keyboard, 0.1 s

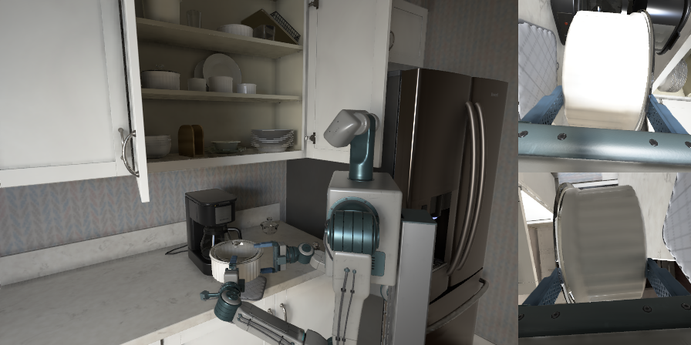R -13 561 1122, -98 1 -18, 1 100 0, 101. L -97 563 1020, 2 0 100, -1 -100 0, 101. Camera 712, 0 17 98, 100 1 0

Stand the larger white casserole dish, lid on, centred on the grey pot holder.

R> d5 f6 e1 x40 L> d3 f7 w2 e1 x40
